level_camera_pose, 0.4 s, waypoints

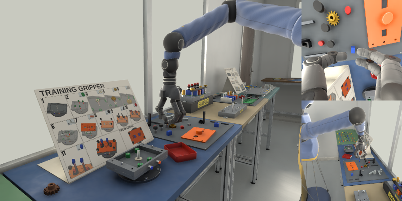R 83 279 926, -1 100 -1, 66 0 -75, 23, tips 0 -23 158, 15 22 161, -15 22 160. Base. Camera 342, 0 19 98, 100 1 0
R521570482499600499566500425023t500500500i500500500m500500500 B500500500

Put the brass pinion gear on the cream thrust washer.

R528573509499600500591501458023
